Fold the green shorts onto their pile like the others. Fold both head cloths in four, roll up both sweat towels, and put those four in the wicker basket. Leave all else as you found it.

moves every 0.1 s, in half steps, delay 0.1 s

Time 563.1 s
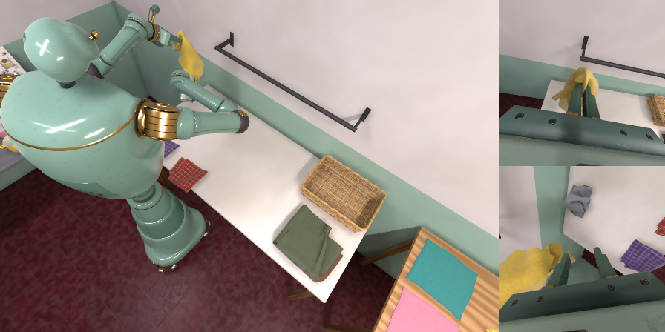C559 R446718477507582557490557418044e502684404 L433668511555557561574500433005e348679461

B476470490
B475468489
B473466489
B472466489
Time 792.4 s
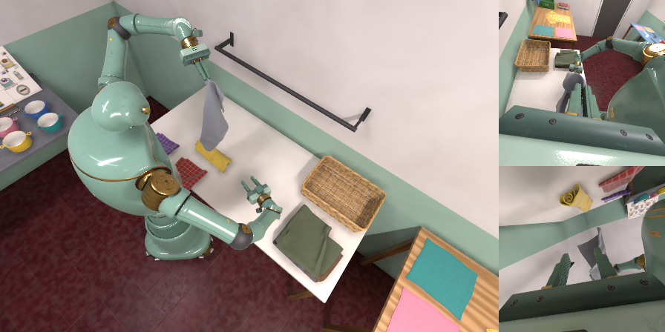C559 R511773392446518582416491446045e503717305 L466669451547553429417500445006e371654505

B498481510
L501498494 B497475514
B496469517
B495464520
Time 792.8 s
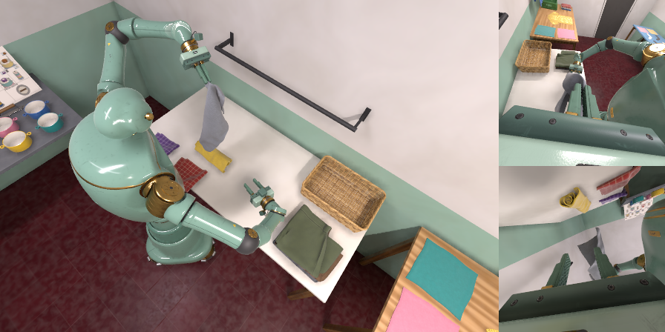C559 R515773387442518580418491443045e511717300 L468669444550553431419500441006e370654494

B495460522
B495456524
B494453526
B494451526
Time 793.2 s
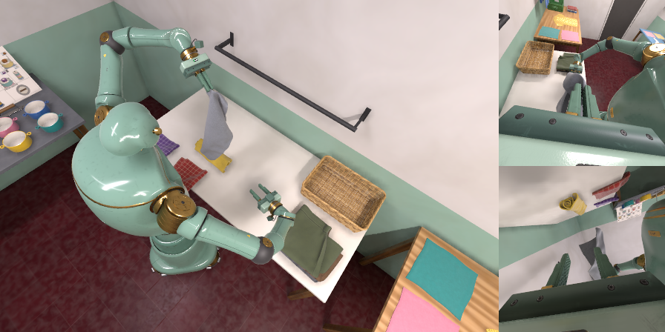C559 R523773379437518575423491437045e525717292 L472669432555553435424500435006e371654475

B494451526
B494451527
B494452526
B494455524
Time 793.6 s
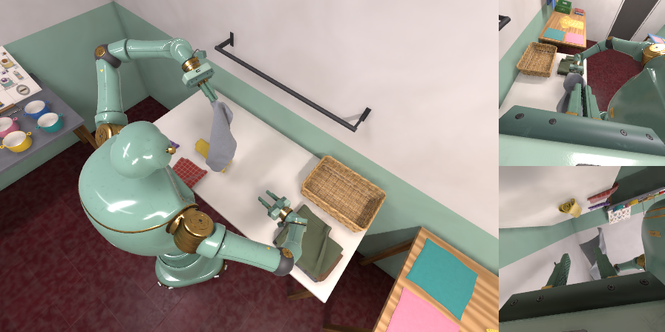C559 R533773370431518570428491431045e542717283 L477669419560553440429500429006e373654453

B495459523
B496463521
B496468517
B496473514
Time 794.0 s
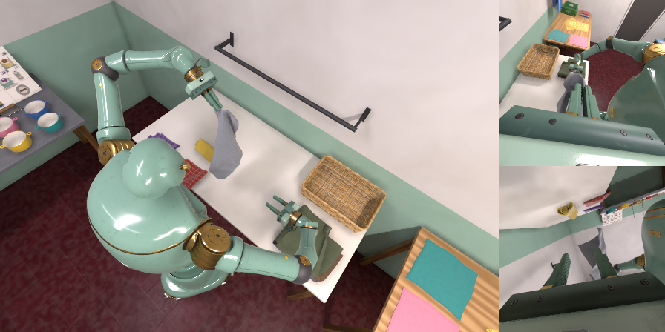C559 R541773363426518565433491427045e555717278 L482669409563553444434500425006e376654437

B497479511
B498487507
B499494504
hold
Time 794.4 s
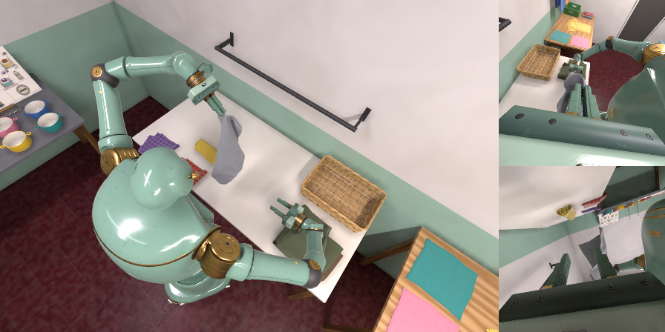C559 R544773361425518564435491425045e560717276 L485669405565553445436500423006e377654430

hold
hold
hold
hold
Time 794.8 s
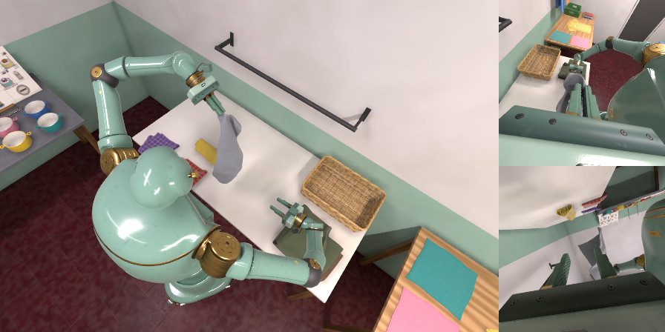C559 R544773361425518564435491425045e560717276 L484669405565553445436500423006e377654430

hold
hold
hold
hold
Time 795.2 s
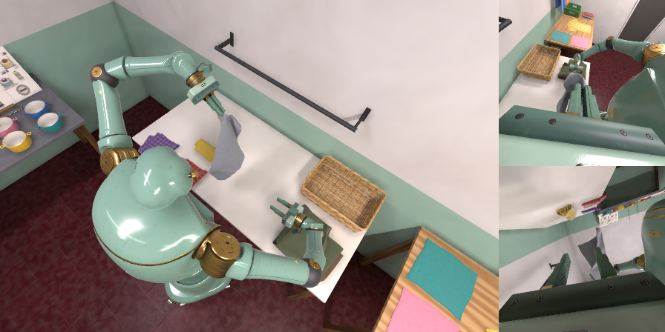C559 R544773361425518564435491425045e560717276 L484669405565553445436500423006e377654430

hold
hold
hold
hold
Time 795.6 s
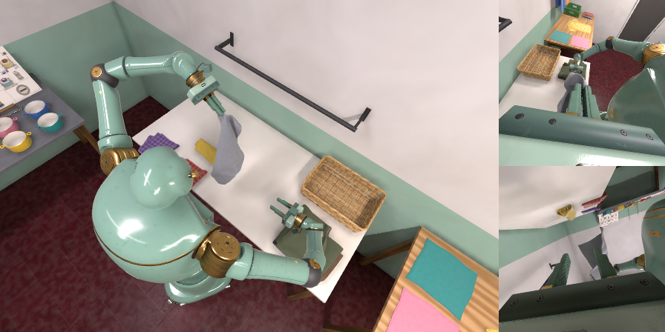C559 R544773361425518564435491425045e560717276 L484669405565553445436500423006e377654430

hold
hold
hold
hold
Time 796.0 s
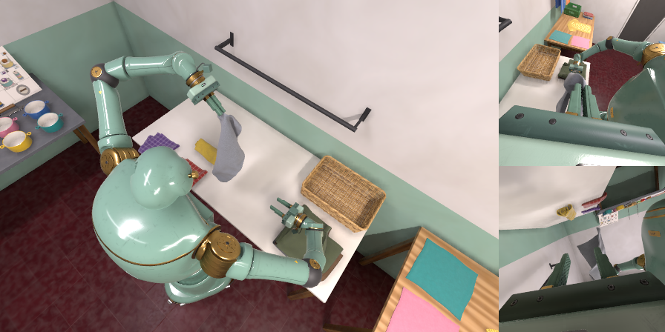C559 R544773361425518564435491425045e560717276 L484669405565553445436500423006e377654431

hold
hold
hold
hold
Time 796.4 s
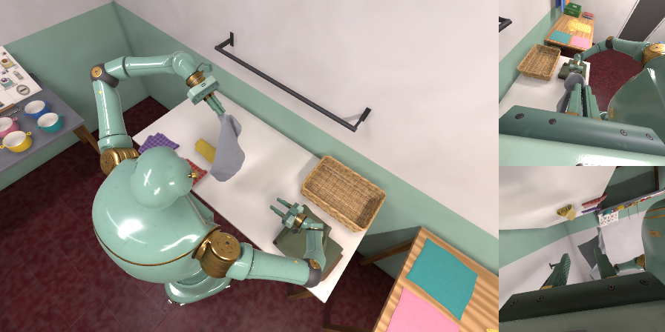C559 R544773361425518564435491425045e560717276 L484669405565553445436500423006e377654430

hold
hold
hold
hold
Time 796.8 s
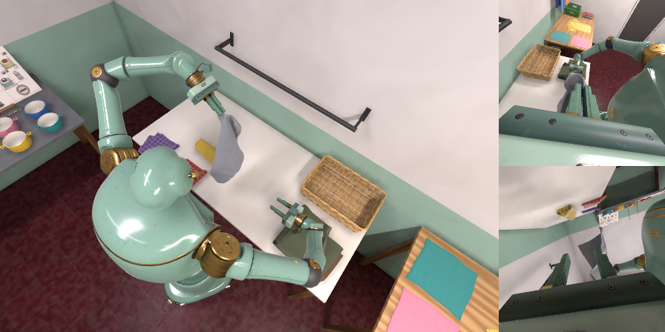C559 R544773361425518564435491425045e560717276 L484669405565553445436500423006e377654430

hold
hold
hold
hold
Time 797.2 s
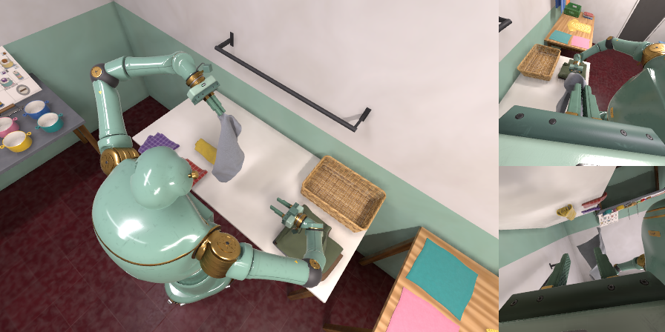C559 R544773361425518564435491425045e560717276 L484669405565553445436500423006e377654430

hold
hold
hold
hold
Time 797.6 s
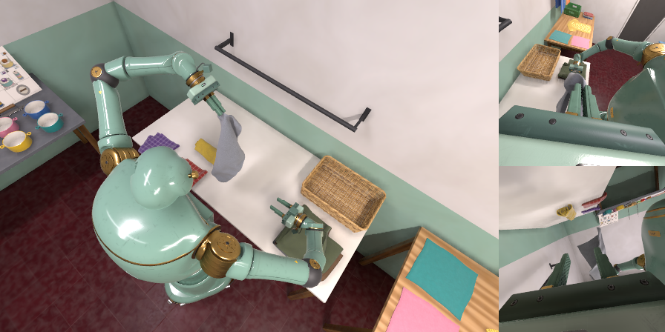C559 R544773361425518564435491425045e560717276 L484669405565553445436500423006e377654430

hold
hold
hold
hold
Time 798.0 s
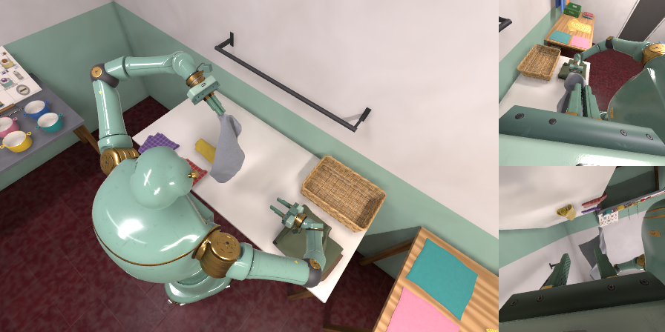C559 R544773361425518564435491425045e560717276 L484669405565553445436500423006e377654430

hold
hold
hold
hold
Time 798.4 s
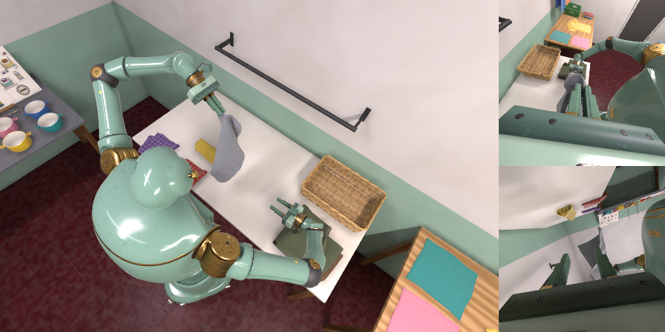C559 R544773361425518564435491425045e560717276 L484669405565553445436500423006e377654430

hold
hold
hold
hold
hold
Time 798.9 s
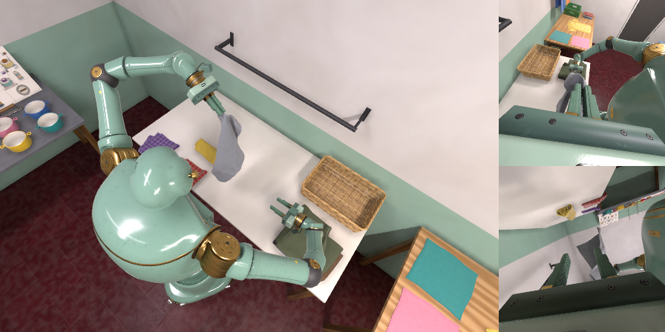C559 R544773361425518564435491425045e560717276 L484669405565553445436500423006e377654430

hold
hold
hold
hold
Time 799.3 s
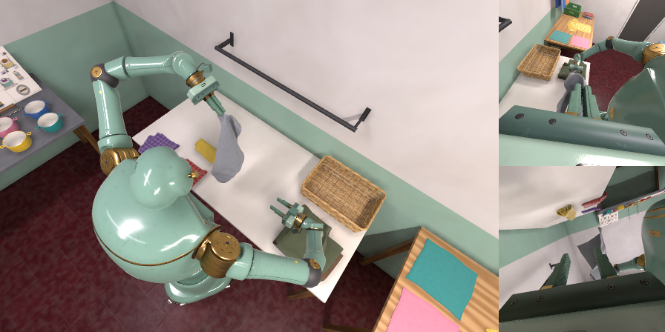C559 R544773361425518564435491425045e560717276 L484669405565553445436500423006e377654430

hold
hold
hold
hold
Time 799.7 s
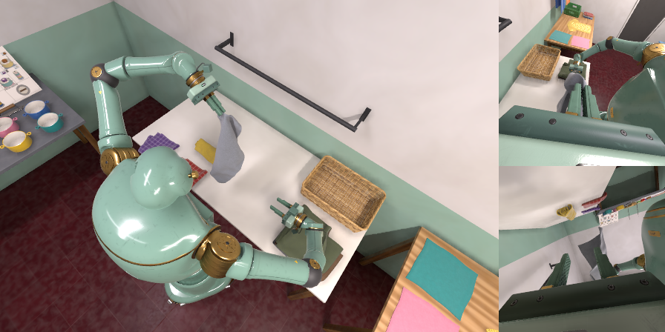C559 R544773361425518564435491425045e560717276 L484669405565553445436500423006e377654430

hold
hold
hold
hold
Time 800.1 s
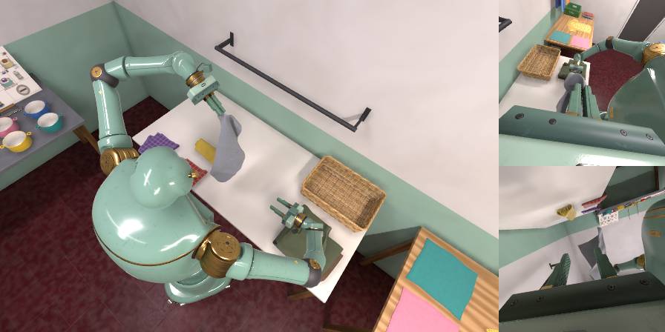C559 R544773361425518564435491425045e560717276 L484669405565553445436500423006e377654430

hold
hold
hold
hold
